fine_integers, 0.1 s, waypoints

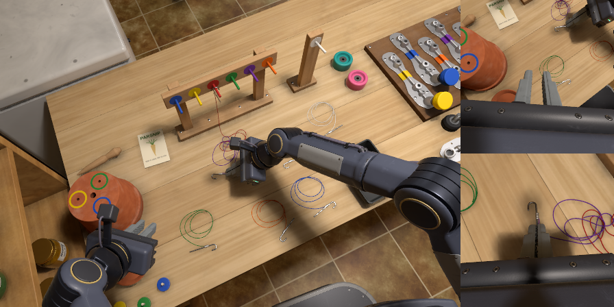R 602 147 16, 20 57 -80, 94 -33 0, 2. L 479 363 205, 48 -32 -82, -56 -83 0, 15. Camera 276 212 879, 40 -9 -91, -33 -94 -6
60179,14722,1561,-21811,-15467,-7345,160,47885,36314,20513,27105,-8390,8605,1458

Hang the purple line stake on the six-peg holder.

60175,14742,2561,-21879,-15513,-7288,0,47877,36301,20531,27168,-8414,8632,1458
